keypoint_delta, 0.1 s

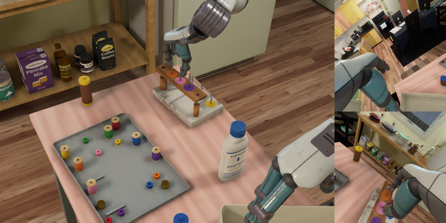R 43 840 1121, 1 100 0, -62 0 79, 28, tips 21 24 153, 22 89 155, 8 55 79. L 204 555 395, 0 100 0, 88 0 47, 119, tips 22 14 152, 30 -130 154, 6 -130 154. Base. Camera 1886, 1 68 73, 100 -2 0

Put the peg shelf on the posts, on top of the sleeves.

R500503501491500512509500488t500509499i501492498m500500500 L500500500 B500500500
